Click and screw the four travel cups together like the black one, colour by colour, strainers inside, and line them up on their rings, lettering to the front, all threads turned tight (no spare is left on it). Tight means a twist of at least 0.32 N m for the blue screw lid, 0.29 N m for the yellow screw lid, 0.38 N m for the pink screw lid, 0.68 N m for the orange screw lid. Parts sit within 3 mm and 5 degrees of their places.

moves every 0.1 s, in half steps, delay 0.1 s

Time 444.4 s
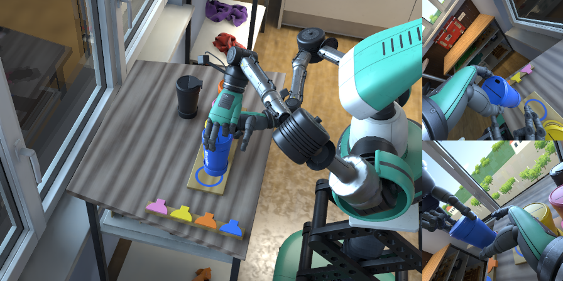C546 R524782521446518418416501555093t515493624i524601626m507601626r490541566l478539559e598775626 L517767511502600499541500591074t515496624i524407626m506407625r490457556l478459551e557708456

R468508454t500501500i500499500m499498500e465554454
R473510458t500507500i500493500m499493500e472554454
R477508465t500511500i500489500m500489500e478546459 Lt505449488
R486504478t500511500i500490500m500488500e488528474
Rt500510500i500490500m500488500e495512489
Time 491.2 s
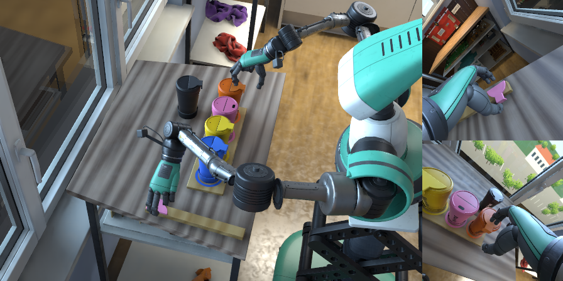C546 R543788593499600500403499523059t515510625i523584625m506584626r490540566l478539559e635755639 L477823496499600494532506594061t515491624i524415625m506415625r490460566l479461559e537755457

L502518499t500487500i500513500m500512500e500502507
Ri500500499m500500499 L503512501t500493500i500507500m500508500
Lt500496500i499501500m500501500
Lt501492499i499503500m500501499r500500497l500499498
Lt501487498i499506500m500504499l501500497
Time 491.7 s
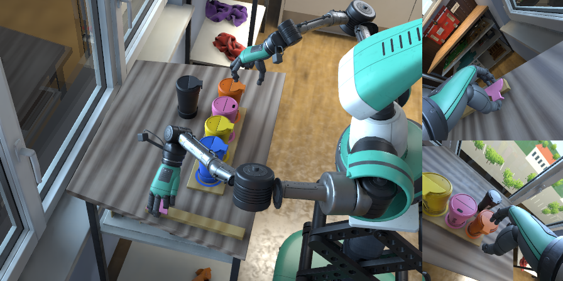C546 R543785592499600500403499524059t515510625i523583625m506584625r490540566l478539559e634754639 L478826496499600494532506594043t515483624i524424625m506424625r490460566l479461559e537756458

Li500506499r500500497l501499497
Lt501487498i500509499m500508499r500500497l501499498
R504498502 L500498500t501487498r500500497l501499498
R519488514 L500478500i499509499l500500498
R536478529 L503456505500502500500r500500497l500500498
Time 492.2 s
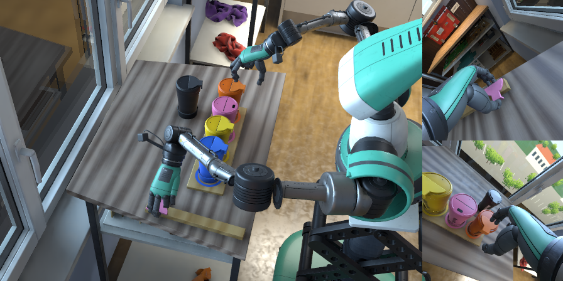C546 R543785593500600500403500523059t515510625i523584625m506584625r490540566l478539559e634754639 L478826496499600494532506594041t515481624i524425625m506425625r490460561l479460555e537756458

R557464547 L517438522500512500500
R569458555 L533430543500524500500t501486497r500499497l500499498
R562462551 L542422556500532500500
R546474537 L545420562500536500500e508450502
R524488518 L545422562502536499500r500499499l500499499
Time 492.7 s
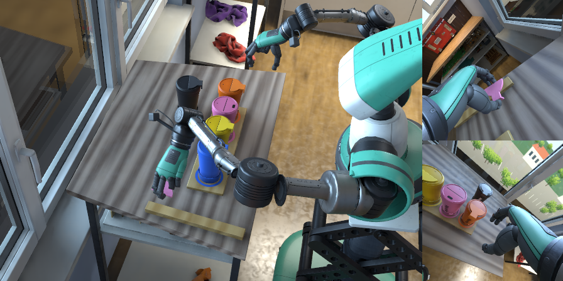C546 R556776604499600500403499524059t515510625i523584625m506584625r490540566l478539559e652757637 L483811504498600494546506589041t515481624i524425625m506425625r490459558l479459552e537748456

L546422563501536497500
R500500500 L549424564501538497500e513448513
L551428567502540499500r499499499l500500499e518442517
L555444574500542500500e517454522
L561458582500546500500e515466526
